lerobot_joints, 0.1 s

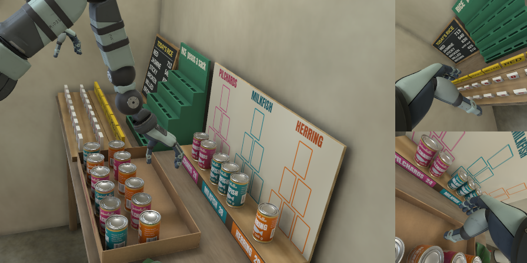R joints 139 15 -14 125 19 22 28, 432 -407 149, 0 -1 -100, 68 -74 1, 63, tips 12 1 105, 18 77 106, 3 78 106, -11 78 102. L joints 144 29 42 110 48 -2 -15, 539 177 307, 0 0 -100, -100 0 0, 81, tips 13 10 103, 18 -89 104, 3 -89 105, -11 -90 102. Torso joints 778. Base. Camera -260 -990 669, 75 52 -42, 61 -79 11
{"right_j1.pos": 138.9, "right_j2.pos": 15.4, "right_j3.pos": -14.3, "right_j4.pos": 125.1, "right_j5.pos": 18.7, "right_j6.pos": 22.1, "right_j7.pos": 27.8, "right_grip.pos": 79, "right_thumb_x.pos": 12.5, "right_thumb_y.pos": 1.4, "right_thumb_z.pos": 104.6, "right_index_x.pos": 18.0, "right_index_y.pos": 77.1, "right_index_z.pos": 105.6, "right_middle_x.pos": 3.2, "right_middle_y.pos": 77.8, "right_middle_z.pos": 105.5, "right_ring_x.pos": -10.7, "right_ring_y.pos": 77.8, "right_ring_z.pos": 102.4, "left_j1.pos": 144.1, "left_j2.pos": 29.0, "left_j3.pos": 41.6, "left_j4.pos": 109.9, "left_j5.pos": 47.9, "left_j6.pos": -1.7, "left_j7.pos": -15.0, "left_grip.pos": 100, "left_thumb_x.pos": 12.6, "left_thumb_y.pos": 10.3, "left_thumb_z.pos": 103.3, "left_index_x.pos": 17.7, "left_index_y.pos": -89.0, "left_index_z.pos": 104.3, "left_middle_x.pos": 3.4, "left_middle_y.pos": -89.5, "left_middle_z.pos": 105.3, "left_ring_x.pos": -10.6, "left_ring_y.pos": -90.1, "left_ring_z.pos": 102.1, "t1.pos": 778.2, "forward.pos": 0.0, "left.pos": 0.0, "turn_left.pos": 0.0}

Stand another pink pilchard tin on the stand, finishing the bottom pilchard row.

{"right_j1.pos": 135.8, "right_j2.pos": 5.5, "right_j3.pos": -4.2, "right_j4.pos": 127.9, "right_j5.pos": 26.9, "right_j6.pos": 19.9, "right_j7.pos": 45.2, "right_grip.pos": 79, "right_thumb_x.pos": 12.5, "right_thumb_y.pos": 1.6, "right_thumb_z.pos": 104.6, "right_index_x.pos": 18.0, "right_index_y.pos": 77.5, "right_index_z.pos": 105.5, "right_middle_x.pos": 3.3, "right_middle_y.pos": 78.1, "right_middle_z.pos": 105.5, "right_ring_x.pos": -10.6, "right_ring_y.pos": 77.7, "right_ring_z.pos": 102.4, "left_j1.pos": 144.1, "left_j2.pos": 29.1, "left_j3.pos": 41.6, "left_j4.pos": 110.0, "left_j5.pos": 47.9, "left_j6.pos": -1.6, "left_j7.pos": -15.0, "left_grip.pos": 100, "left_thumb_x.pos": 12.6, "left_thumb_y.pos": 10.3, "left_thumb_z.pos": 103.3, "left_index_x.pos": 17.8, "left_index_y.pos": -89.0, "left_index_z.pos": 104.3, "left_middle_x.pos": 3.4, "left_middle_y.pos": -89.5, "left_middle_z.pos": 105.3, "left_ring_x.pos": -10.6, "left_ring_y.pos": -90.1, "left_ring_z.pos": 102.1, "t1.pos": 778.2, "forward.pos": 0.1, "left.pos": 0.1, "turn_left.pos": 0.0}
